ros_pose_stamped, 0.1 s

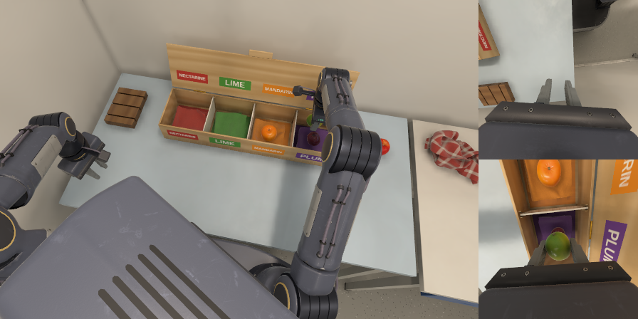R 628 -207 161, 8 0 -100, 100 0 8, 46. L 281 402 242, 0 -1 -100, -98 20 0, 26. Base. Camera 37 -58 1003, 42 8 -90, 19 -98 0
right_pose: {position: {x: 0.6276, y: -0.2067, z: 0.1607}, orientation: {x: 0.707, y: 0.706, z: 0.028, w: 0.026}}
right_gripper: {position: 0.0456}
left_pose: {position: {x: 0.2815, y: 0.4015, z: 0.2423}, orientation: {x: 0.631, y: -0.776, z: 0.003, w: 0.002}}
left_gripper: {position: 0.0259}
base: {forward: 0.0000, left: 0.0000, turn_left: 0.000}

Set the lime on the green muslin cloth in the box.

right_pose: {position: {x: 0.6266, y: -0.1804, z: 0.1619}, orientation: {x: 0.707, y: 0.706, z: 0.029, w: 0.030}}
right_gripper: {position: 0.0431}
left_pose: {position: {x: 0.2814, y: 0.4015, z: 0.2421}, orientation: {x: 0.631, y: -0.776, z: 0.003, w: 0.002}}
base: {forward: 0.0000, left: 0.0001, turn_left: 0.000}
